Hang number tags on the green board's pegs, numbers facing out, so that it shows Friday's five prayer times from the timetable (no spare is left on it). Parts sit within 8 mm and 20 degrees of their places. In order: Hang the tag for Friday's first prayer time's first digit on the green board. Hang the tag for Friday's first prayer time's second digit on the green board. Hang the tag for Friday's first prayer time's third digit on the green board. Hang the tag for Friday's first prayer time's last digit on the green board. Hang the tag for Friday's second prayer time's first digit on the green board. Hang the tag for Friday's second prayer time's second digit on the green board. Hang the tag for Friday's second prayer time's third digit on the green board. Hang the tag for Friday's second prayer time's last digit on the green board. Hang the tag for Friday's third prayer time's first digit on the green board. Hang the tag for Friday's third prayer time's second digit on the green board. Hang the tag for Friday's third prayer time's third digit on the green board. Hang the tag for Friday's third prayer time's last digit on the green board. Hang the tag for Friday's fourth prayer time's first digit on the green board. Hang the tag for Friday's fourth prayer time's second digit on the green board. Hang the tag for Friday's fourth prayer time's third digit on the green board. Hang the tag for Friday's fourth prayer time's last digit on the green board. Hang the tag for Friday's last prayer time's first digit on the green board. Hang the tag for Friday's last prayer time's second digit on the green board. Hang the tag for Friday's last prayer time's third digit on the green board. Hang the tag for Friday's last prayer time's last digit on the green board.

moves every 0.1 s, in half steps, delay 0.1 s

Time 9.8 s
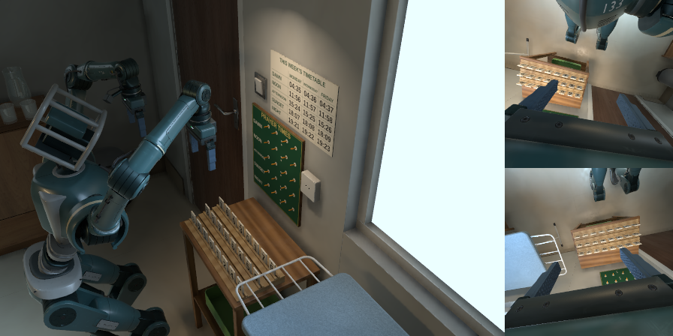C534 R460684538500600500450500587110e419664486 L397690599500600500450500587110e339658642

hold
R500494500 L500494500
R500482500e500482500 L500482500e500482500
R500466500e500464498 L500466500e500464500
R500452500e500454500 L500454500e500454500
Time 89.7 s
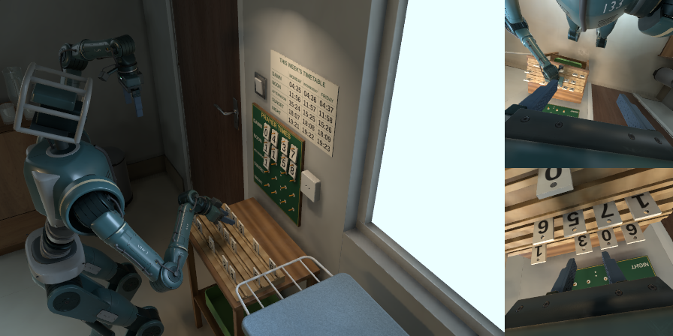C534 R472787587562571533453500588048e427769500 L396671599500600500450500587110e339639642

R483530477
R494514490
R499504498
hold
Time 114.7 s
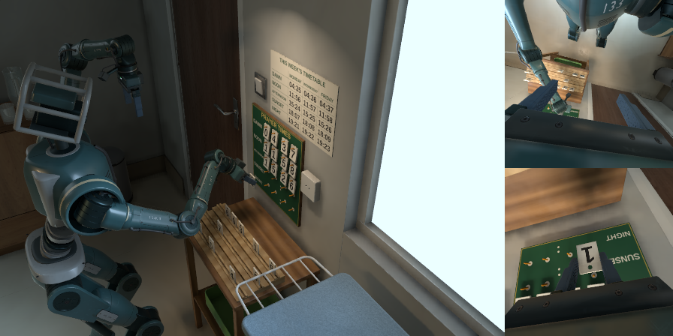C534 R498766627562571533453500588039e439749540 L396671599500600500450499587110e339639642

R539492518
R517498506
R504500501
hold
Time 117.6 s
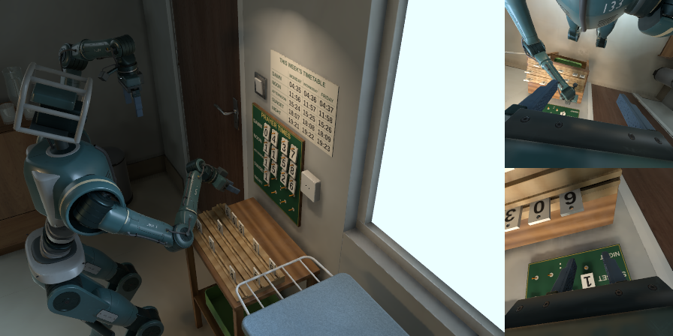C534 R475776624562570534453500588048e433759535 L396671599500600500450500587110e339639642

R408540481
R408540481e465534481
R408540481e465530481
R410542480e463530483
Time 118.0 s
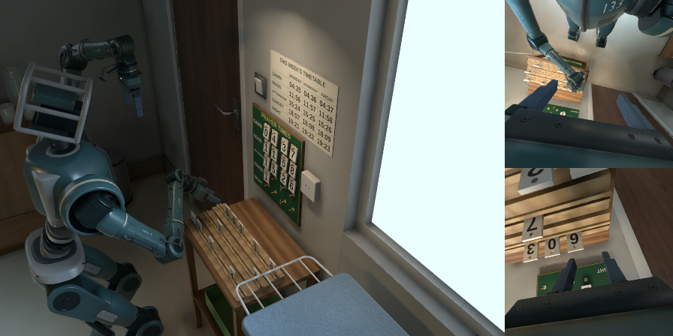C534 R455784620562570534453500588048e425768531 L396671599500600500450500587110e339639642

R412542482e461530484
R417540484e460528486
R435534486e467520490
R457526491
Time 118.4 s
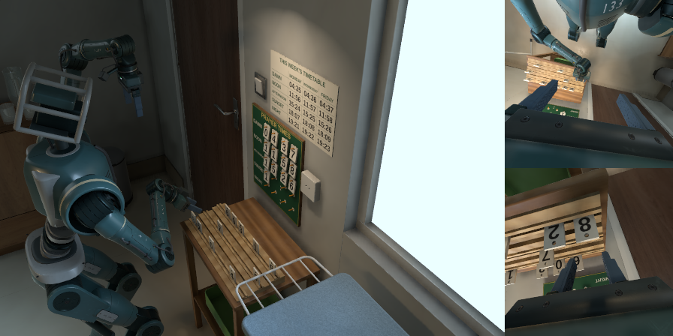C534 R437793616562571534453500588048e417774527 L396671599500600500450500587110e339639642

R481514495
R494506499
hold
hold
R502522500
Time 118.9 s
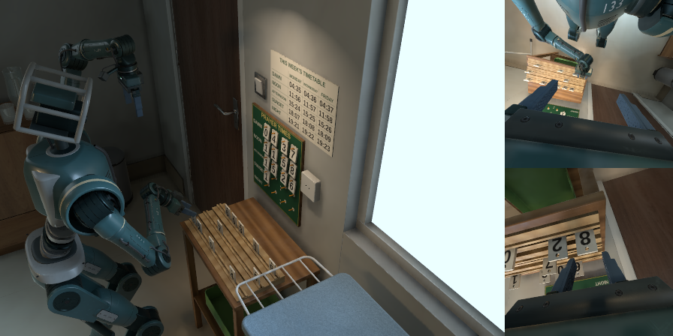C534 R433796615562571533453500588048e414776526 L396671599500600500450500587110e339639642

R502542500
R500544500
R500534500
R500520500
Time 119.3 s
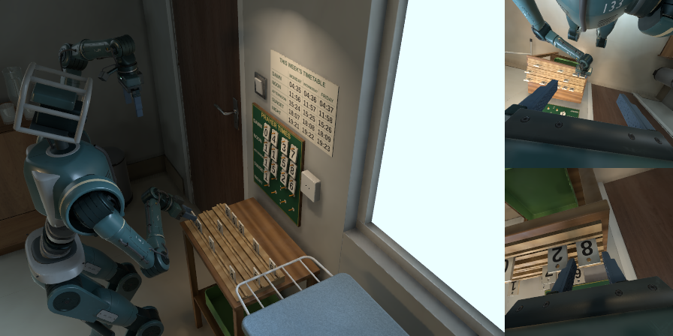C534 R433803615562571533453500588048e412777524 L396671599500600500450499587110e339639642

hold
hold
hold
R500500500500500500482
hold
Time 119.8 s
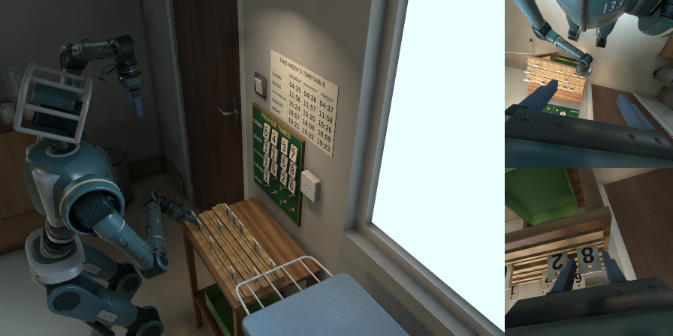C534 R433805615562571533453500588048e412778524 L396671599500600500450500587110e339639642

hold
hold
hold
hold
R500488500
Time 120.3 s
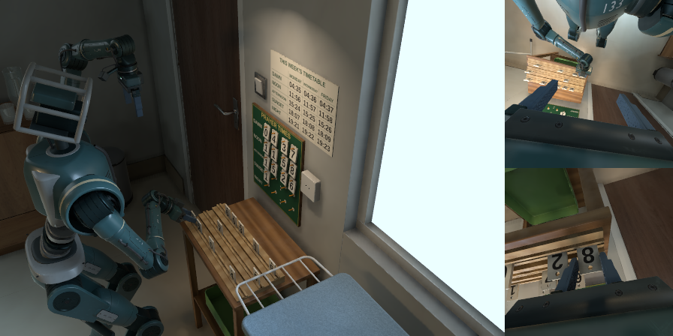C534 R433805615562571533453500588039e412778524 L396671599500600500450500587110e339639642

R500470500
R515448499e520488511
R537428501e534480514
R562422501e542474512
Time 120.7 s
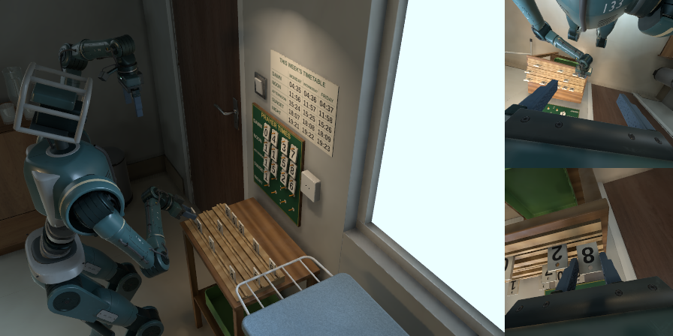C534 R434799615563571533453500588039e414776525 L396671599500600500450500587110e339639642

R581430499e545472509
R595442501e548470506
R600450502e547468503
R603454501e545464503
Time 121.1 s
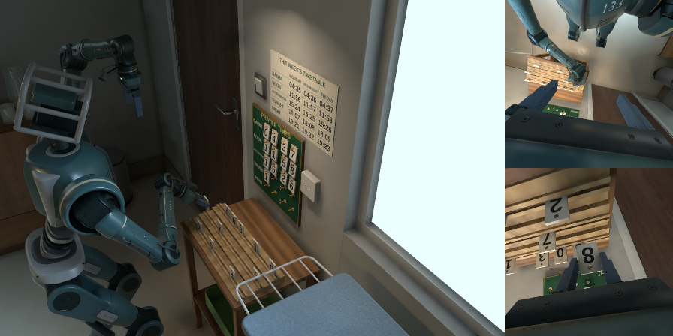C534 R450784615562571533453500588039e423771527 L396671599500600500450500587110e339639642

R601458500e543464502
R603462501e540462504
R604464503e537462507
R606466504e536458511
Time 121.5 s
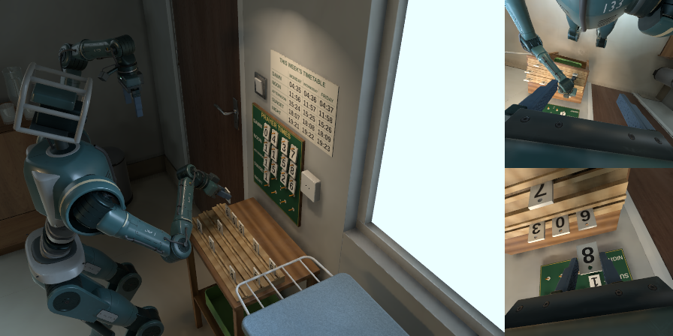C534 R473775615562571533453500588039e432763528 L396671599500600500450499587110e339639642

R606468504
R606470504
R606472505
R591478508
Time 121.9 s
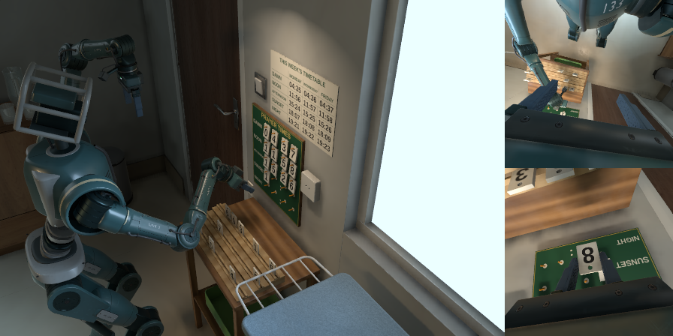C534 R496768616562571533453500588039e440753531 L396671599500600500450499587110e339639642

R568484509
R539492508
R516498504
hold
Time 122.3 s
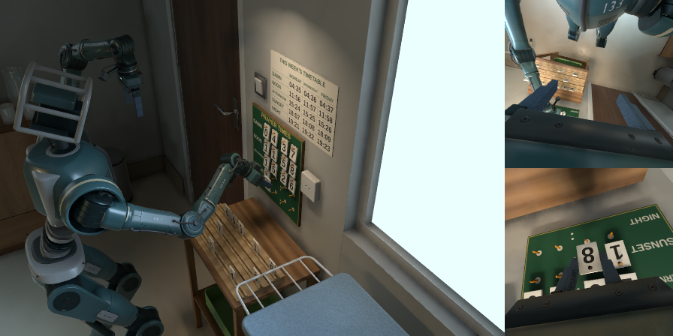C534 R511764618562571533453500588039e443745536 L396671599500600500450499587110e339639642

hold
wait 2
R505500503
R511500505
R517500508
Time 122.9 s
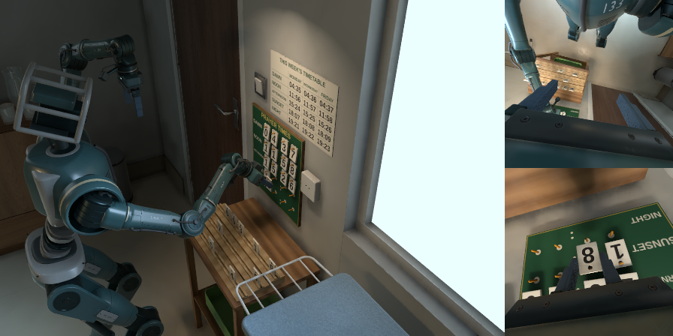C534 R512764618562571533453500588039e443745536 L396671599500600500450499587110e339639642

R520500511
R521500514
R520502511
R511502507
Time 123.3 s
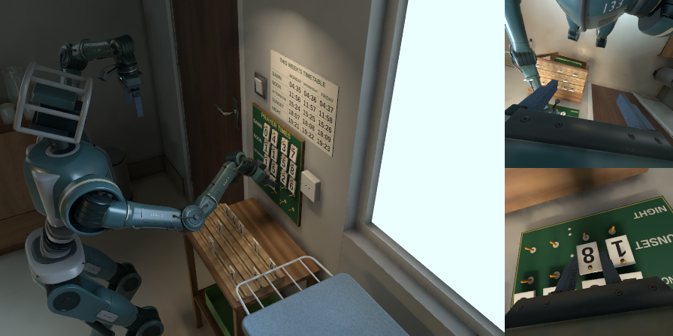C534 R517765621562571533453500588039e444741541 L396671599500600500450499587110e339639642

hold
hold
R502500500500500500510
R502500500500500500509
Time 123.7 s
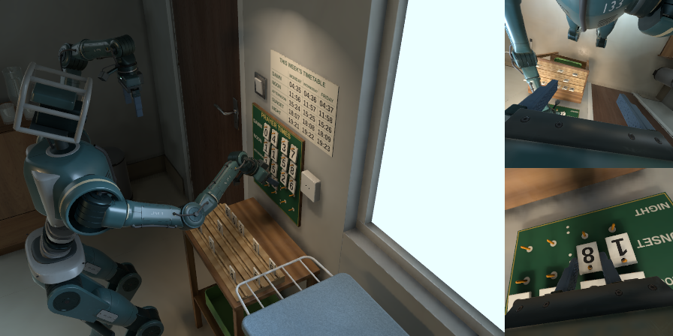C534 R517765621562571534453500588039e444741541 L396671599500600500450499587110e339639642

hold
hold
R496500501
R481500493
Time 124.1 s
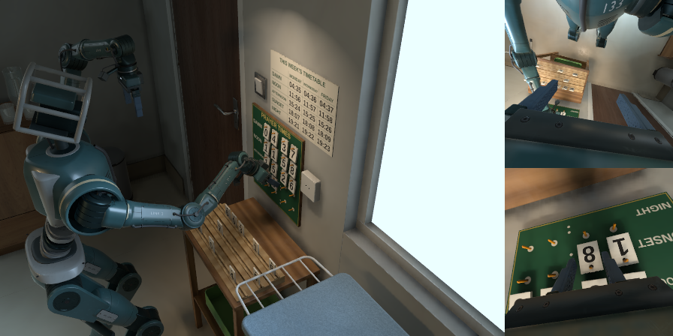C534 R518765621562571533453500588047e444741541 L396671599500600500450499587110e339639642

R462506480
R441518471
R426536467e487554445
R419548468
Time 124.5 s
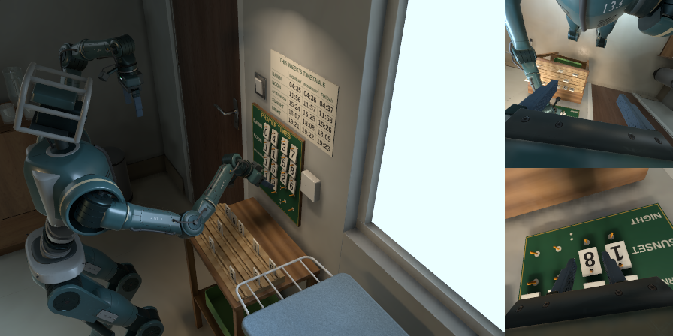C534 R510766617562571534453500588048e442747535 L396671599500600500450500587110e339639642

R419552468
R419554468
R421556470
R423558471
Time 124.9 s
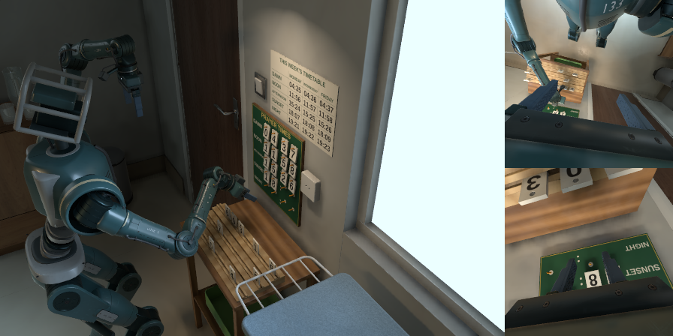C534 R493776611562570534453500588048e437759523 L396671599500600500450500587110e339639642

R429556472
R448544479
R468532488
R485518494e496504491
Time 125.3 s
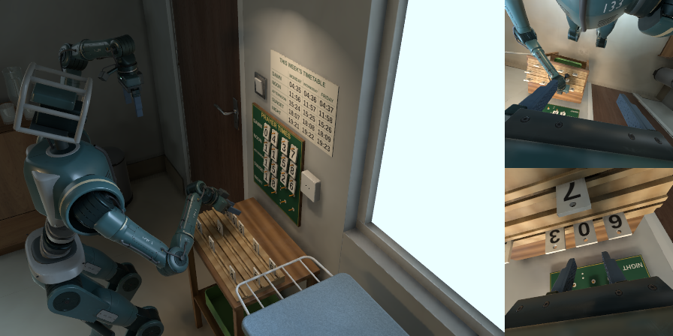C534 R477788605562570534453500588048e429768514 L396671599500600500450500587110e339639642

hold
R500500500
hold
R500504500
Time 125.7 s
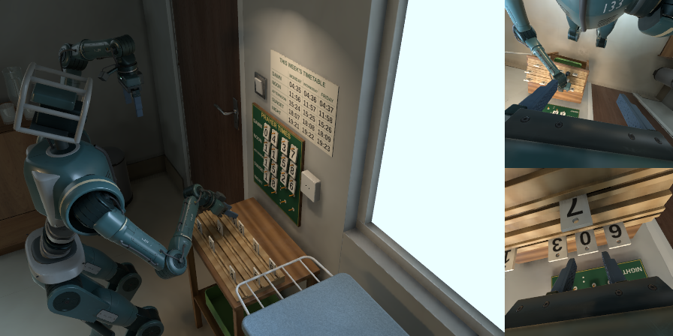C534 R476790604562571534453500588048e429768514 L396671599500600500450500587110e339639642

R500520500
R500538500
R500542502
R500536500
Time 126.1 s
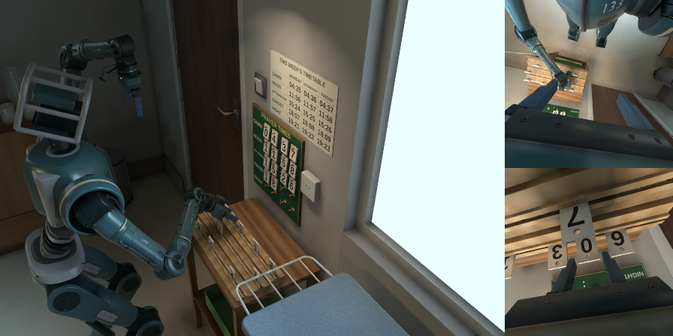C534 R476795604562571533453500588048e428769513 L396671599500600500450500587110e339639642

R500520500
hold
R500500500
hold
R500500500500500500482
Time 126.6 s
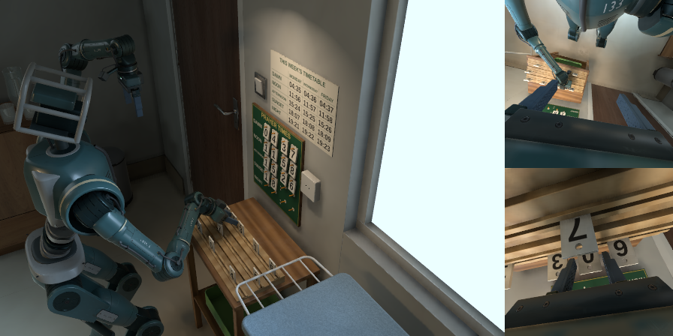C534 R476799604562571534453500588048e426770513 L396671599500600500450500587110e339639642

hold
hold
hold
R500496500
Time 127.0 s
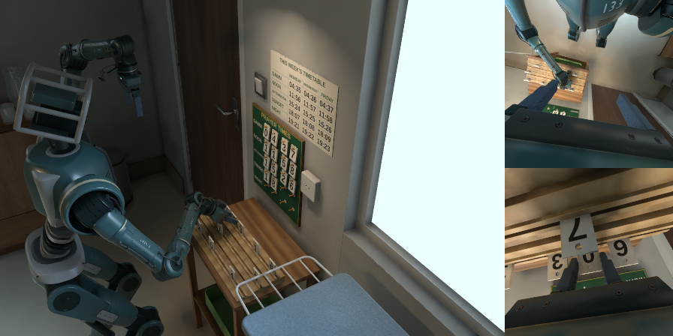C534 R476799604562571534453500588039e426770513 L396671599500600500450500587110e339639642

R500480500
R504460501
R515436498
R532420496e535470509
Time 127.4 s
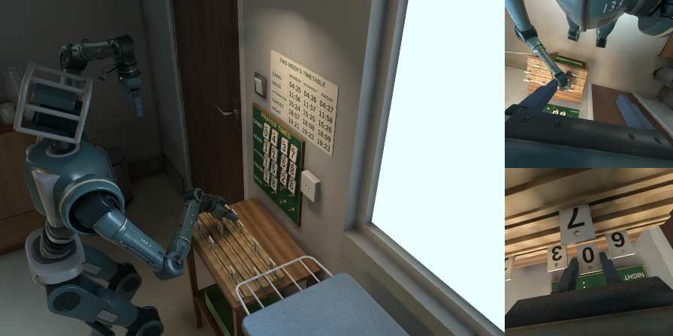C534 R476793604562571534453500588039e427770514 L396671599500600500450500587110e339639642

R551422494
R565432493
R576442492
R584448492
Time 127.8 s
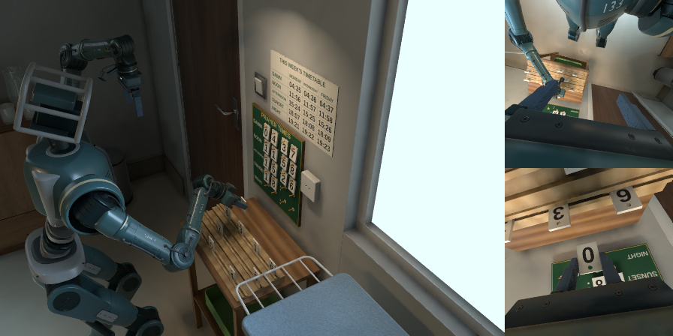C534 R488777603562571534453500588039e435763515 L396671599500600500450500587110e339639642

R586456492
R588460493
R590466495
R585470498
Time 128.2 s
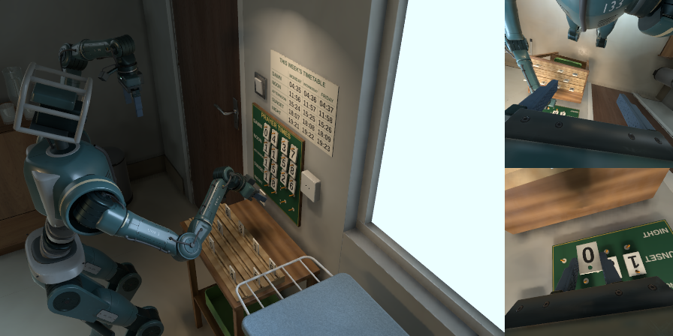C534 R507768601562571533453500588039e442754518 L396671599500600500450499587110e339639642

R565480504
R544488507
R521496505
hold
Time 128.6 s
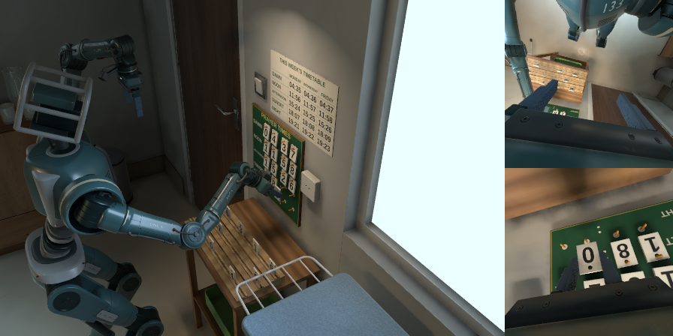C534 R520764602562571533453500588039e446747524 L396671599500600500450500587110e339639642

hold
hold
R505500503
R511500505
R515500508
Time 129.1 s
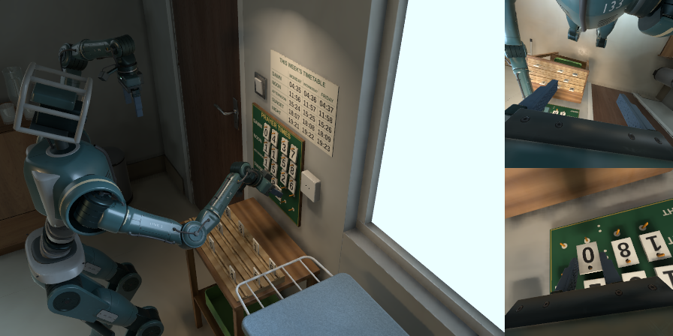C534 R521764602562571534453500588039e446746524 L396671599500600500450499587110e339639642

R518500511
R520500511
R520502511
hold
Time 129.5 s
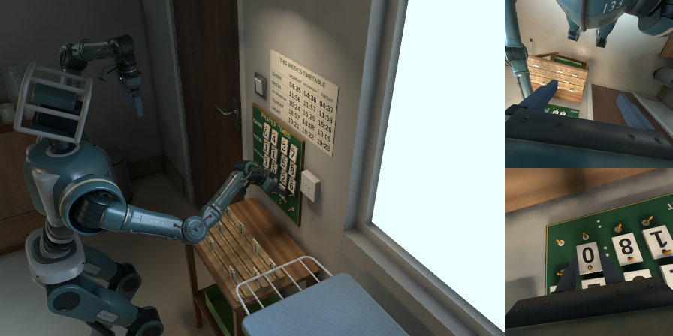C534 R525764604562571533453500588039e447744528 L396671599500600500450499587110e339639642

R503500503
hold
hold
R500500500500500500510
R500500500500502500509
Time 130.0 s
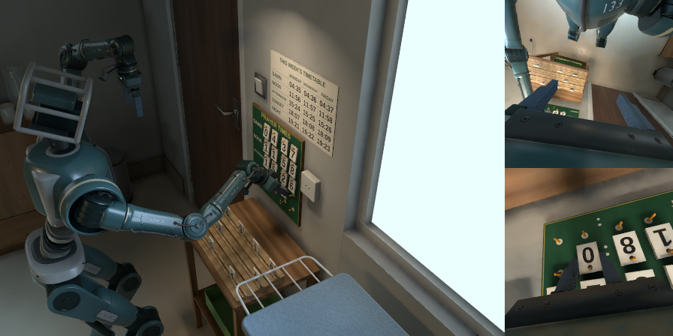C534 R526765605562571534453500588039e447743529 L396671599500600500450499587110e339639642

hold
R500500500500500500500
R491500494
R473500485
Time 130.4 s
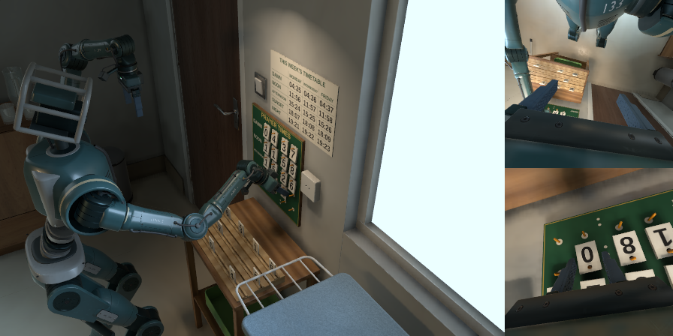C534 R526765605562571533453500588048e447743529 L396671599500600500450500587110e339639642

R464508462e497528446
R467520432
R476530412
R482534405
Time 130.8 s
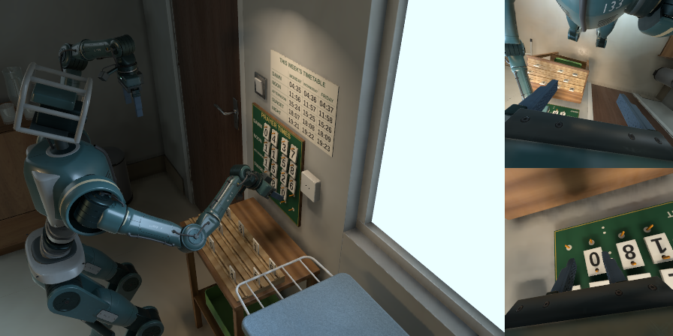C534 R520766597563570533453500588048e446749519 L396671599500600500450500587110e339639642

R487534404
R489536404
R489536404
R489536404
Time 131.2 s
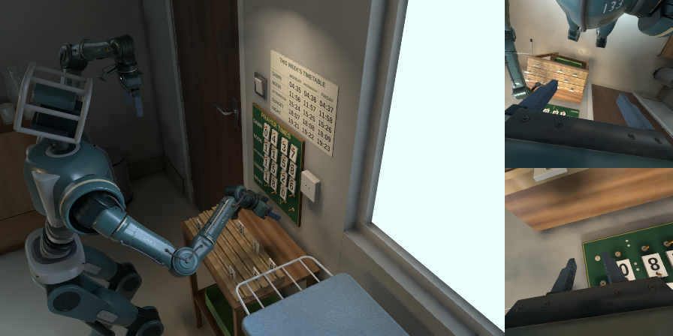C534 R516774577563570533453500588048e441754499 L396671599500600500450500587110e339639642

R489536404
R490538405
R490538407
R491538409
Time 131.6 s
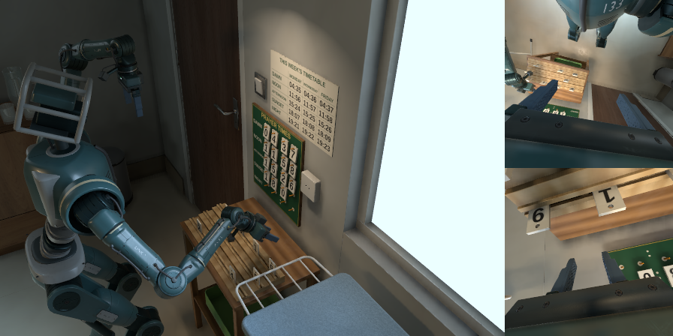C534 R514781556563570533453500588048e434755479 L396671599500600500450500587110e339639642

R492536422
R495530445
R497520468
hold
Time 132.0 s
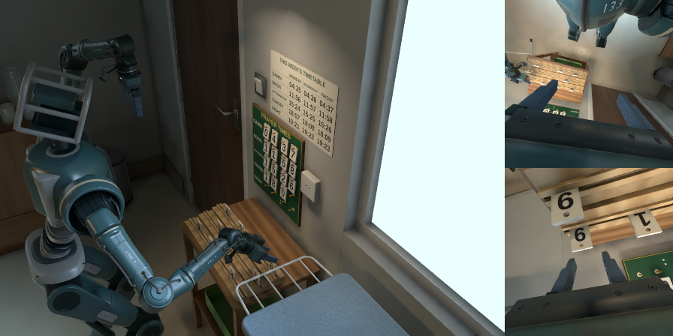C534 R512789540563570533453500588048e427751466 L396671599500600500450500587110e339639642

hold
hold
R500522500
R500542500
